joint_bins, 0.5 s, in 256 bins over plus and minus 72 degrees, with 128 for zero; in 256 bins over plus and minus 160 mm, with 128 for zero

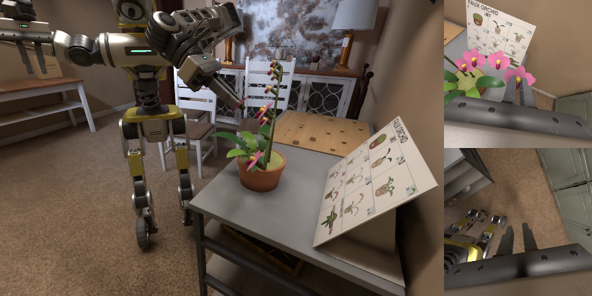R joints 149 73 -114 130 -64 100 26, 304 -279 1165, 14 0 -99, 49 -87 7, 19. L joints 110 14 -114 67 -113 95 106, 624 211 1123, 42 65 -64, 84 -54 0, 10. Torso joints 450. Base. Camera 1055 63 1244, -85 24 -46, 27 96 0

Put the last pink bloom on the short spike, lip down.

128 128 128 128 128 128 128 45 121 123 122 125 121 127 134 0 128 128 128 128
